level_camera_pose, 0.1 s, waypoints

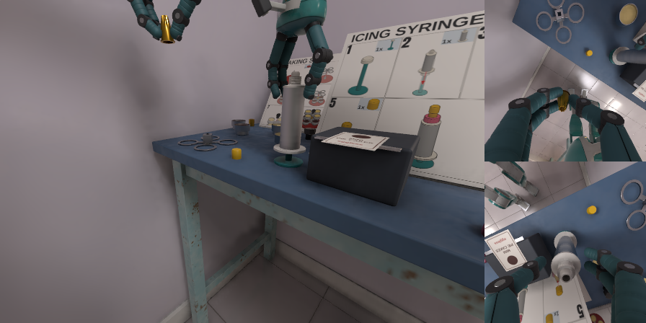R 92 -6 372, 0 100 0, -44 0 90, 57, tips 0 -38 146, 12 36 147, -12 37 147. L -112 -92 346, 0 100 0, 97 0 -23, 8, tips 0 12 145, 12 -12 146, -12 -13 146. Base. Camera 135, 0 33 94, 100 0 0
R523499343500600500456500590057t500500500i500500500m500500500 L472477337500600500597500477008t500500500i500500500m500500500 B500500500

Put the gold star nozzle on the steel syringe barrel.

R523489343500600499455501590058t500501500 L472477337500600499597500477000t500488494i500508496m500511496
